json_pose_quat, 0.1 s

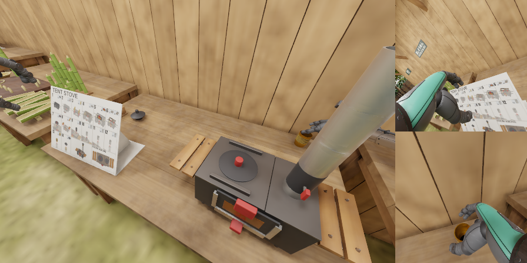R 704 -566 112, 59 37 -72, 52 -85 -1, 70, tips 15 4 124, 24 89 126, 6 89 125, -10 40 66, -22 40 59. L 557 418 376, 47 -1 -88, -88 0 -47, 66, tips 15 -6 124, 24 -87 125, 6 -87 125, -10 -40 66, -22 -39 60. Base. Head -3 26. Camera 203 -5 536, 76 -4 -65, -5 -100 1
{"right": {"position": [0.704, -0.566, 0.112], "rotation": [0.106, -0.892, -0.248, -0.362], "gripper": 0.070, "thumb": [0.015, 0.004, 0.124], "index": [0.024, 0.089, 0.126], "middle": [0.006, 0.089, 0.125], "ring": [-0.010, 0.040, 0.066], "little": [-0.022, 0.040, 0.059]}, "left": {"position": [0.557, 0.418, 0.376], "rotation": [0.170, -0.686, 0.685, -0.177], "gripper": 0.066, "thumb": [0.015, -0.006, 0.124], "index": [0.024, -0.087, 0.125], "middle": [0.006, -0.087, 0.125], "ring": [-0.010, -0.040, 0.066], "little": [-0.022, -0.039, 0.060]}, "base": [0.000, 0.000, 0.000], "head": [-0.049, 0.450]}

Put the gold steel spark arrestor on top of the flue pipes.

{"right": {"position": [0.707, -0.568, 0.107], "rotation": [0.101, -0.893, -0.241, -0.366], "little": [-0.021, 0.040, 0.059]}, "left": {"index": [0.024, -0.087, 0.126], "middle": [0.007, -0.088, 0.125], "ring": [-0.010, -0.041, 0.066], "little": [-0.021, -0.039, 0.060]}}
